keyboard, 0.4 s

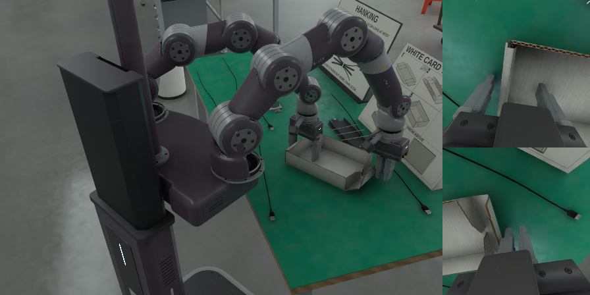R 402 783 964, 2 100 -3, 72 -3 -70, 12. L 209 822 1150, -2 100 3, 71 4 -70, 78. Base. Camera 838, -4 56 82, 100 7 0

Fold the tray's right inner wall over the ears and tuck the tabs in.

R> a21 r12 w19 L> z2
